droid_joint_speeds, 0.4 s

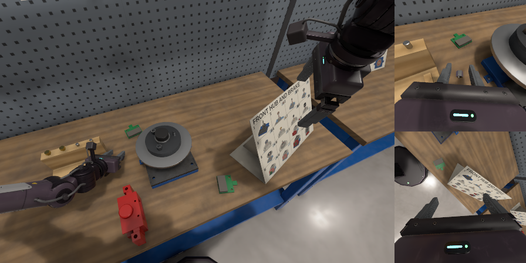R joints 154 52 -122 120 -82 27 -107, 444 -233 454, 29 0 -96, 94 -19 28, 110. L joints 66 67 -123 96 22 -23 -91, 554 339 62, 82 -9 -57, -11 -99 0, 42. Torso joints 863. Base. Head 0 50. Camera 132 1 719, 64 0 -77, 0 -100 0

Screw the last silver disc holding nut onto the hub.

[0.00, 0.00, 0.00, 0.00, 0.00, 0.00, 0.00, 0.00, -0.06, -0.06, -0.01, -0.09, 0.06, 0.02, 0.02, 0.62, 0.000, 0.000, 0.000, 0.000, 0.00, 0.00]
